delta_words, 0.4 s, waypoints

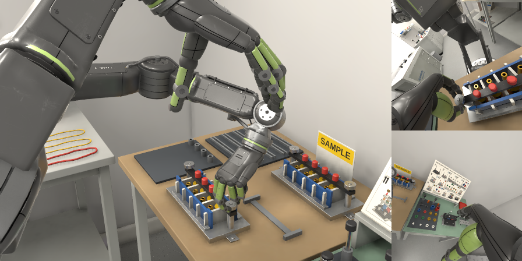R 28 208 522, 0 100 0, 100 0 10, 96, tips 15 -12 123, 21 106 124, 4 106 125, -13 107 122, -28 104 102. L 65 608 883, 1 100 -1, 78 0 62, 19, tips 16 -30 124, 24 -64 126, 6 -64 125, -10 -43 56, -22 -42 51. Base. Camera 1542, -1 43 90, 100 3 0

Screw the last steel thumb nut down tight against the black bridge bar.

R right 0 tipaway 0t500500500 L right 1 up 1 near 1 cw 14 close 15t497487496i498511497m500508497r500500500l500500500 B500500500
